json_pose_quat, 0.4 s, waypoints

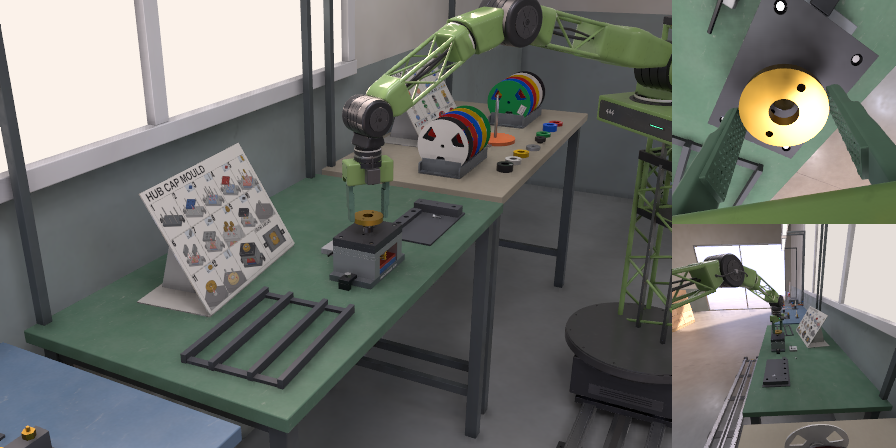R 1121 262 140, 0 0 -100, -100 6 0, 71. Base. Camera 1748 1818 788, -31 -88 -37, -94 34 -2
{"arm": {"position": [1.121, 0.262, 0.140], "rotation": [0.000, 0.685, -0.728, -0.003], "gripper": 0.071}, "base": [0.000, 0.000, 0.000]}

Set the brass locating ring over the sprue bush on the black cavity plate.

{"arm": {"position": [1.121, 0.263, 0.138], "rotation": [0.001, 0.686, -0.728, -0.002], "gripper": 0.059}}
